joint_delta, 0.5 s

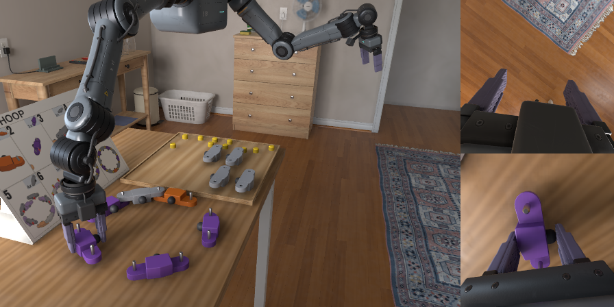R joints 50 77 -122 39 -24 39 110, 186 -822 34, 0 0 -100, 48 88 0, 56. L joints 39 17 -14 83 17 -108 21, 639 355 280, 21 28 -94, 57 -81 -11, 94. Torso joints 520. Base. Camera 762 -1338 561, -37 84 -40, 91 41 2

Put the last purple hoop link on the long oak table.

R478490508489517504513490 B500500500
